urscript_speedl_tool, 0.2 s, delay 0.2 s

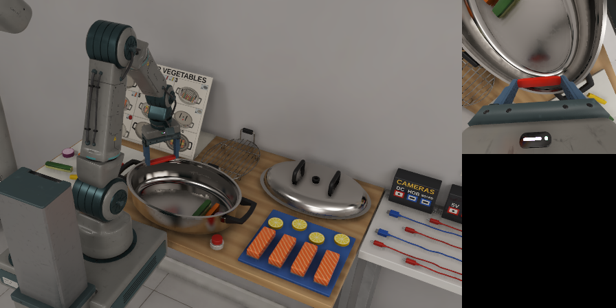R -184 943 1367, -1 100 0, -87 -1 -49, 87. Base. Camera 1067, 2 56 83, 100 -4 0

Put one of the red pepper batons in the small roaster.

speedl(in_tool([0.221, -0.009, 0.009, -0.04, 0.01, -0.85]), a=5)
rq_move(60)
set_base([0.000, 0.000, 0.00])
